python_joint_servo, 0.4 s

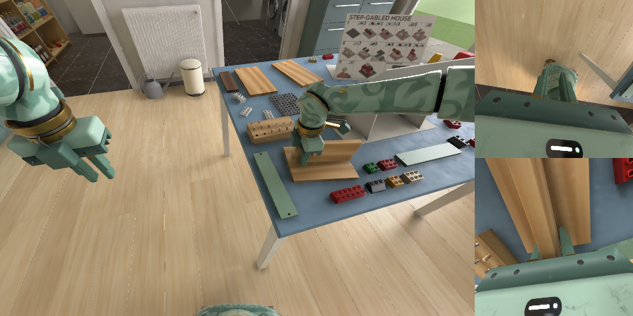R joints 113 30 -122 88 -107 81 -63, 563 -210 35, 1 -11 -99, -100 -7 0, 22. L joints 119 68 -95 130 138 -114 115, 399 281 181, 1 0 -100, 25 -97 0, 22. Torso joints 233. Base. Head 0 50. Camera 189 2 482, 64 0 -77, 0 -100 0
right.servo_j([1.967, 0.528, -2.130, 1.528, -1.862, 1.416, -1.099])
right.gripper.move(0.022)
left.servo_j([2.071, 1.187, -1.665, 2.272, 2.405, -1.989, 1.999])
left.gripper.move(0.022)
torso.move(0.233)
base.move(0.000, 0.000, 0.000)
head.move(-0.001, 0.874)

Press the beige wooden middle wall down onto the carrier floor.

right.servo_j([1.923, 0.518, -2.130, 1.497, -1.869, 1.383, -1.096])
left.servo_j([2.068, 1.180, -1.665, 2.263, 2.404, -1.988, 1.996])
